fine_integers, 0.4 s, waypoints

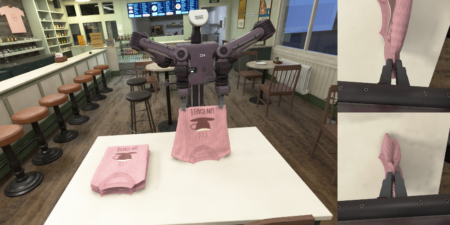R 464 -103 322, 0 0 -100, -100 -7 0, 5. L 450 103 322, 0 0 -100, -100 -7 0, 7. Base. Camera 1448 -104 752, -91 -8 -42, -5 100 -7
46440,-10313,32200,22978,-21416,-13,462,45023,10321,32198,22925,-21446,-8,748,0,0,0

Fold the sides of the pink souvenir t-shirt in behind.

43151,-10494,31051,22953,-21401,-61,160,41725,10211,31033,22915,-21425,-46,761,3,-20,0
